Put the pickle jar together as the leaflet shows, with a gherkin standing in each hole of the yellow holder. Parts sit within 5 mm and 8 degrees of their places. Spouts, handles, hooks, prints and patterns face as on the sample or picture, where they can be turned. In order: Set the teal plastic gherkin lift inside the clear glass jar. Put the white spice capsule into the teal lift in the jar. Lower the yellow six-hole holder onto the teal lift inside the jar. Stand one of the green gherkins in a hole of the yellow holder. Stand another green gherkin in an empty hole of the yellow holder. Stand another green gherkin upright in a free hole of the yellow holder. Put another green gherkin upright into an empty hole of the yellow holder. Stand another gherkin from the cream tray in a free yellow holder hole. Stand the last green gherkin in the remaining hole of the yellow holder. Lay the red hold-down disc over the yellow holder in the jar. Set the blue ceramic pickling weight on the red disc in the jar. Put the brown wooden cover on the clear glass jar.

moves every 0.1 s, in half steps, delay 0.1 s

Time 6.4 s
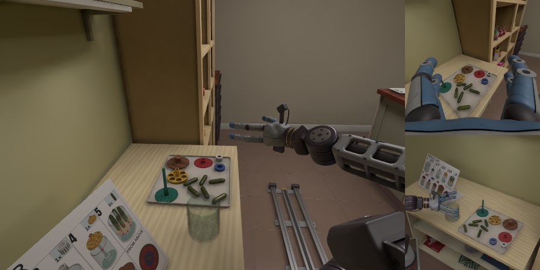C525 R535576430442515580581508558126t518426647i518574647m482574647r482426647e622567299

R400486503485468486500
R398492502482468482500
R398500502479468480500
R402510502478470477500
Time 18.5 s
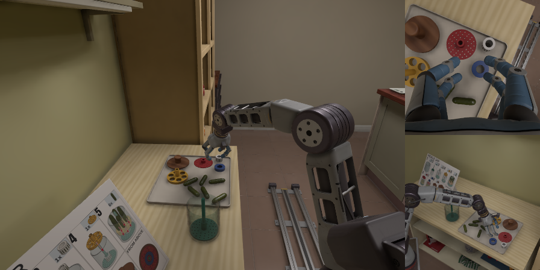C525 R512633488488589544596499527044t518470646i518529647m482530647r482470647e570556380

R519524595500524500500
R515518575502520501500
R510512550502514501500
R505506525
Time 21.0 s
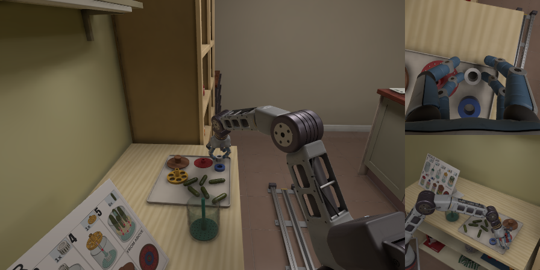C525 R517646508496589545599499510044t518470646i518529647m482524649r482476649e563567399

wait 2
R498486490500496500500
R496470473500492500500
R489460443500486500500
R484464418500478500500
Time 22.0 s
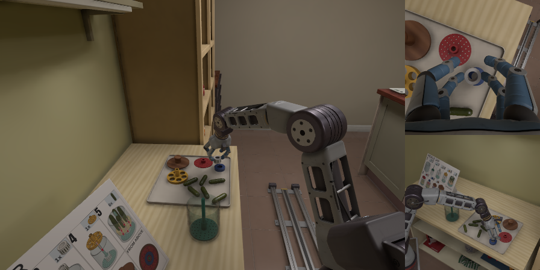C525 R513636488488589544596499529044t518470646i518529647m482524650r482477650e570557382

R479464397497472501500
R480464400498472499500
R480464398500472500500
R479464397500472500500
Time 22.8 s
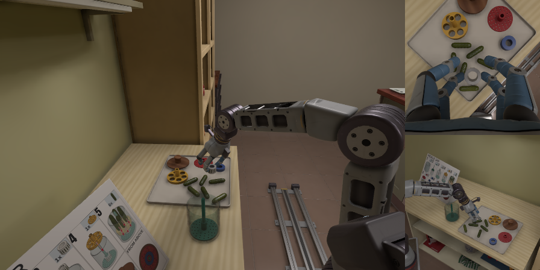C525 R504621445472589536578499563044t518470646i518529647m482523650r482477650e585550355

R480466400498472499500
R480464398498472499500
R480468398498472499500
R480470398499474502500
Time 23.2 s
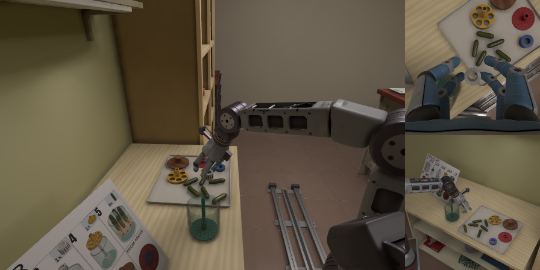C525 R499614424465589530564499577044t518470646i518529647m482523650r482477650e594550346

R480480400499474502500
R481488405498476499500
R486502426498482499500
R491510448497490501500
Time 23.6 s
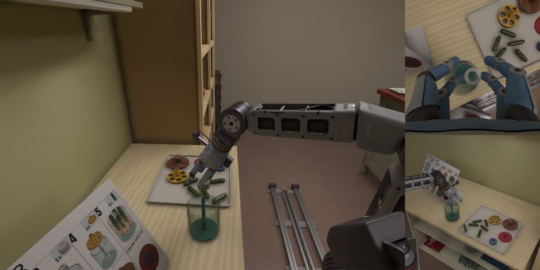C525 R495609403460589523549499587044t518470646i518529647m482523650r482477650e603550342

R496508473
R497504492500498500500
hold
hold
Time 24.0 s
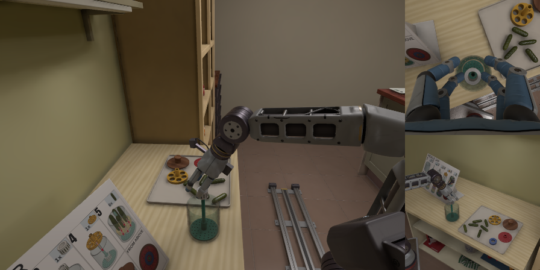C525 R494611396459589521544499590044t518470646i518529647m482523650r482477650e605551342

R500500500
hold
R500504500
R502514501
R504524502
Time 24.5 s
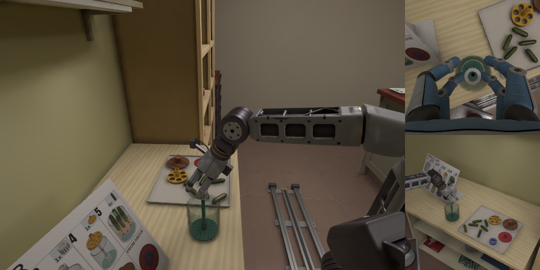C525 R494611396459589521544499590044t518470646i518529647m482523650r482477650e605551342

R502532501
R500538500
R500546500
R500546500
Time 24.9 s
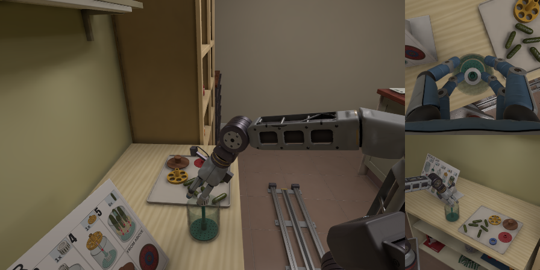C525 R495618397459589521544499590044t518470646i518529647m482523650r482477650e605551342

R500538500
R501524498
hold
R500502500
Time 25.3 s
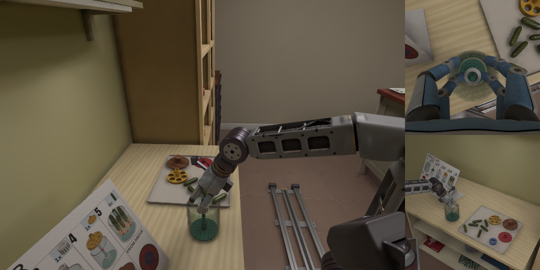C525 R495625396459589521544499590044t518470646i518529647m482523650r482477650e604550343

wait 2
Rm500506500r500494500
hold
Rm500506500r500494500
Rm500503499r500497499
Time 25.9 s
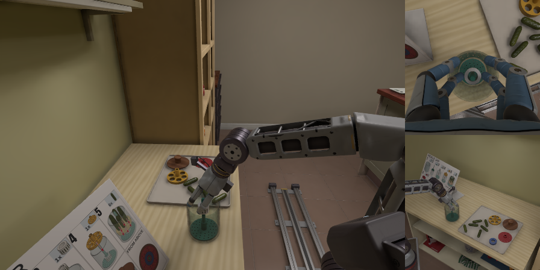C525 R495625397459589521544499590044t518470646i518529647m482527650r482473650e604550343

Rm500502499r500498499
hold
Rm500501499r500499499
Rm500500499r500500499
Rm500500499r500500499
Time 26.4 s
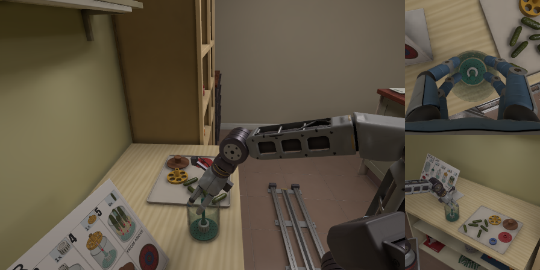C525 R495625397459589521544499590044t518470646i518529647m482530648r482470648e604550343

Rm500499499r500501499
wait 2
R500478500t500503500i500496500m500495499r500505499
R497458505t500504500i500495500m500494499r500506499
R488454532500504500500t500504500i500495500m500494500r500506500
R475470561498510499500t500504500i500495500m500496500
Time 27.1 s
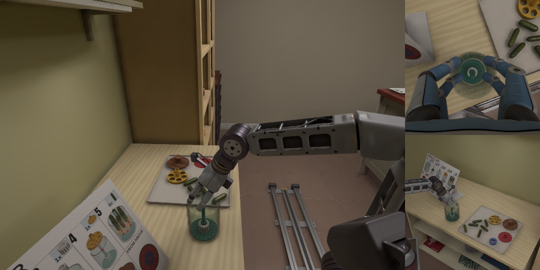C525 R495621397459589521544499590039t518472646i518527647m482526647r482474647e604550342

R465492586498514499500t500502500i500499500m500499500r500501500
R461510597500514500500t500506498i500491497m500491497r500509497
R460522605500514500500t500501500i500499500m500499500r500501500
R460522605500514500500t500501500i500497500m500497500r500503500
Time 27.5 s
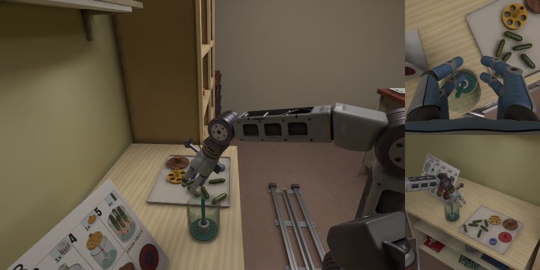C525 R488618412462589523551500586030t518477646i518522646m482521646r482479646e592549348

R460522605501514498500t500506499i500491498m500492498r500509498
R460520603503514499500t500500501i500502501m500503501r500498501
R460524603502514501500t500499501i500504501
R460524603502514501500
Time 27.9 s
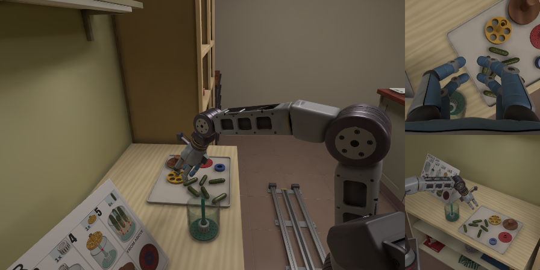C525 R480623434465590526559500580019t518481645i518516645m482515645r482485645e576551360

R460526603500512500500
R460526601500512500500m500501500r500498500
R461528597500510500500
R465528590502508501500
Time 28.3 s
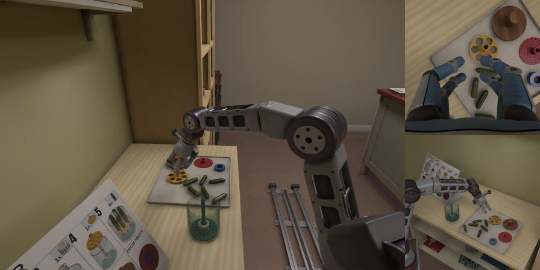C525 R472628455467590529566500575028t518478647i518522647m482522647r482479647e562557375

R472524571502506501500
R481516551
R491508527
hold
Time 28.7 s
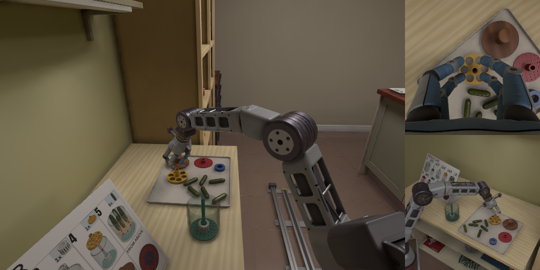C525 R466633470469590531570500572028t518478647i518522647m482522647r482478647e553564386

hold
hold
R497516501
R496532503
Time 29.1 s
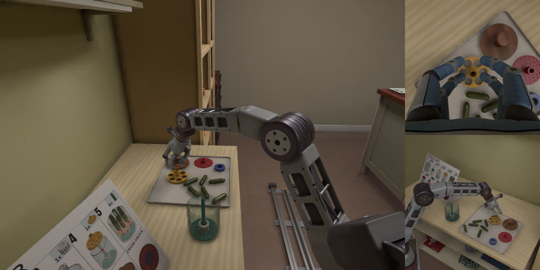C525 R466633472469590531570500572028t518478647i518522647m482522647r482478647e553564386

R498540504
R500532500
R500522500
hold
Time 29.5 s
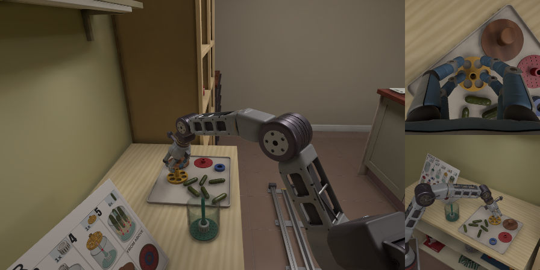C525 R466640472469590531570500572028t518478647i518522647m482522647r482478647e552565387

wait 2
Rt500504500i500496500m500496501r500504501
hold
Rm500496501r500504501
Rm500495500r500506500
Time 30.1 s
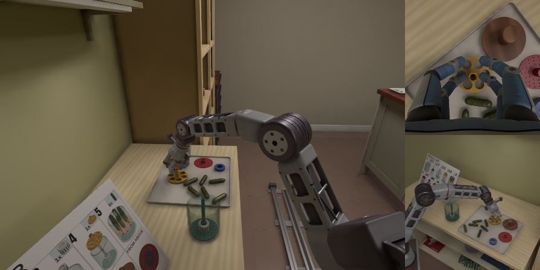C525 R466641472469590531570500572023t518481647i518520647m482520648r482480648e551565388

Rm500494500r500506500
Rm500493499r500507499
Rm500493499r500507499
Rm500492498r500508498
hold
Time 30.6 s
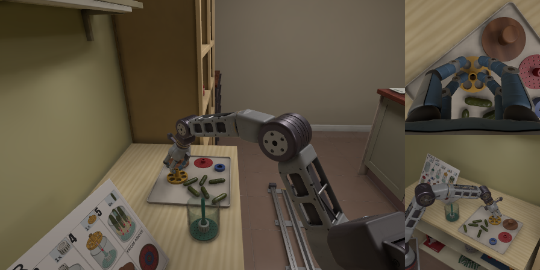C525 R466641472469590531570500572020t518482647i518518647m482516648r482485649e551565388

hold
R505482491
R510462476500498500500
R519444449500492500500
R527442426500488500500
R534436412500488500500
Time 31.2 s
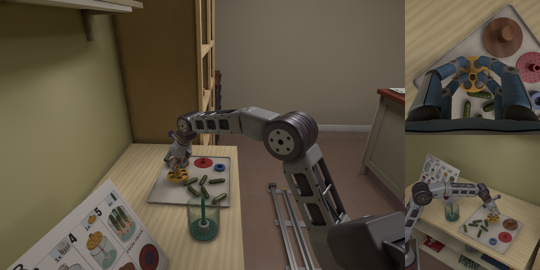C525 R467635467468590530568500573020t518482647i518518647m482516649r482485649e555562383

R535436410500488500500
R535436410500486500500
R535436410498486499500
R536436408498486499500
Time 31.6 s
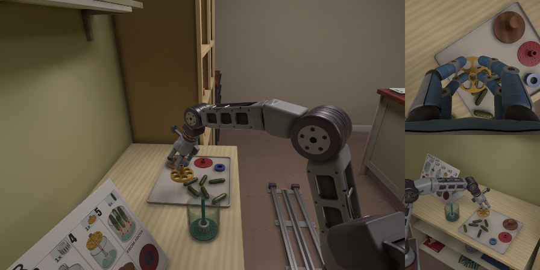C525 R474621449465589528561499579020t518482647i518518647m482516649r482485649e567554370

R534436407498486499500
R537442406498488499500
R536450404498488499500
R539464398500488500500
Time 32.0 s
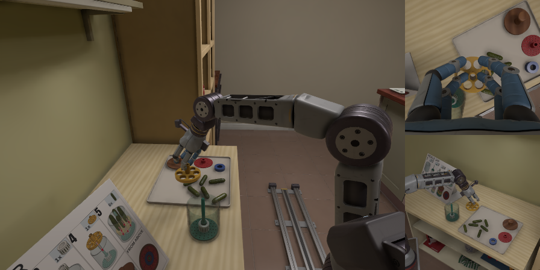C525 R481609430463590524553500585020t518482647i518518647m482516649r482485649e580550357

R540478395500490500500
R540492397498492499500
R537504402498492499500
R530508423
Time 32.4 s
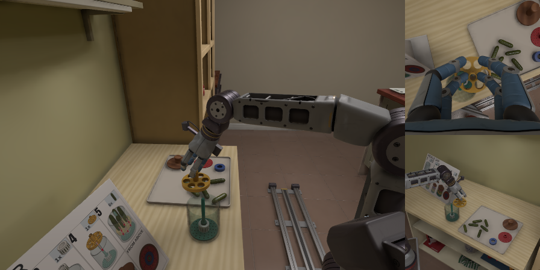C525 R489603409461589522547499588020t518482647i518518647m482516649r482485649e595550346

R521506446498496499500
R509506473
hold
R500500500
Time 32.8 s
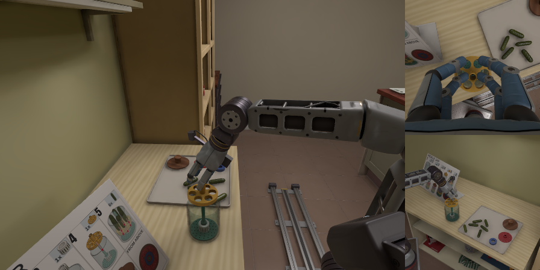C525 R494605396461590520545500590020t518482647i518518647m482516649r482485649e604550343

hold
R500500500
R498510499
R499520497
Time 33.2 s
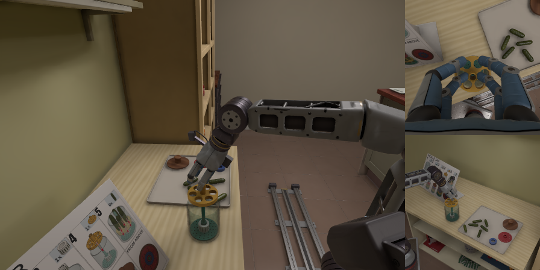C525 R494605396461590520544500590020t518482647i518518647m482516649r482485649e604550343

R498530499
R498536499
R497550501
R500562500
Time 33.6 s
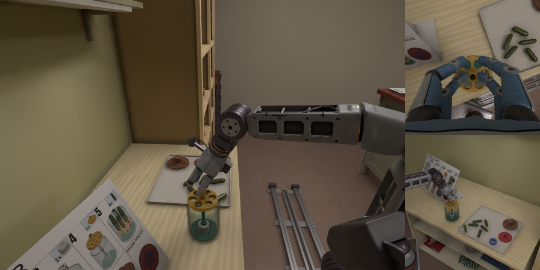C525 R494611396461590520544500590020t518482647i518518647m482516649r482485649e604550343

R500566500
R500562500
R500548500
R500534500
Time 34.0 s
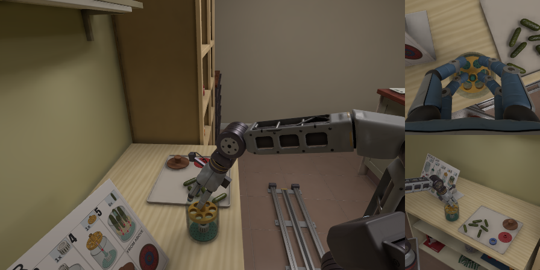C525 R494623396461590520544500590020t518482647i518518647m482516649r482485649e602550343

R500516500
hold
R500500500
hold
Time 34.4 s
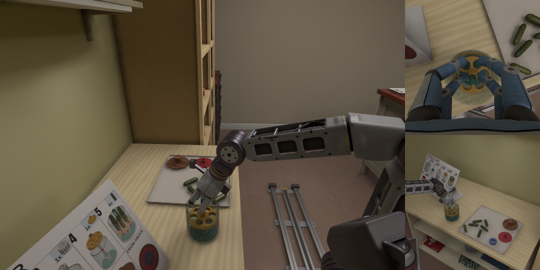C525 R494628396461590520545500590020t518482647i518518647m482516649r482485649e602550344

Rm500505500r500494500
Rm500506500r500495499
hold
Rm500504499r500496499
Rm500501499
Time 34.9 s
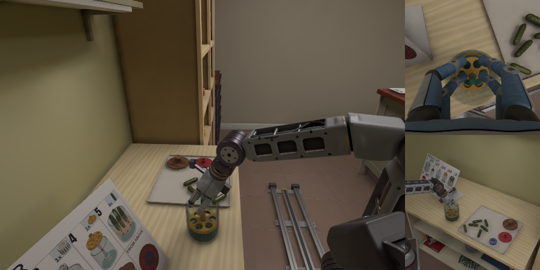C525 R494628396461590520545500590020t518482647i518518647m482520649r482481648e602550344

Rr500499499
Rm500499499
hold
Rm500500499
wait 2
R500478500502498501500t500499500i500501500m500499500r500501500
R502450501502494501500
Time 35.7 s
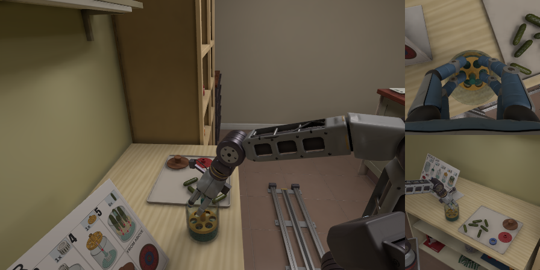C525 R494628396461590520545500590020t518482647i518518647m482521647r482479647e602550344

R504420506502490501500
R506410519500486500500t500499500i500501500
R517432549501478503500
R526474581501472503500
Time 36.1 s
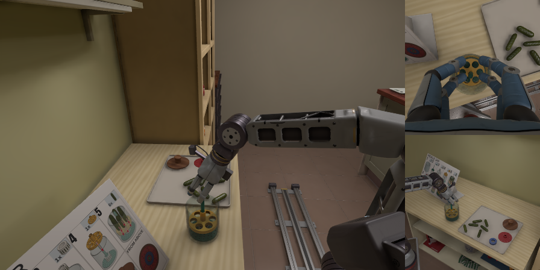C525 R495612399459589517537499593023t518481647i518519647m482520647r482480647e603550342

R531516597501472503500
R531542597502474501500
R531556597502476501500
R531558597502476501500
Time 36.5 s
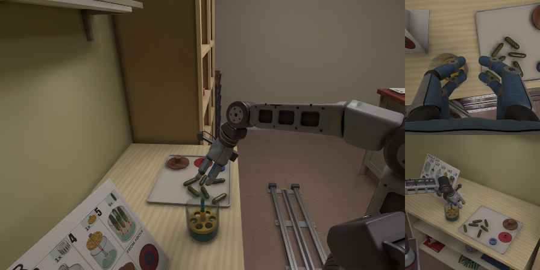C525 R500614415455589509520500598023t518480647i518519647m482520647r482480647e596550344

R532558595501476503500
R532558595501476503500
R530558594502476501500
R530558594502476501500
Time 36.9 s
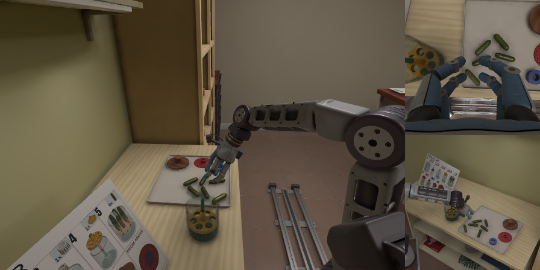C525 R506626434452588501504500600023t518480647i518519647m482520647r482480647e587550356

R531556592502476501500
R530552587501478503500
R523540568502484501500
R516528548502488501500
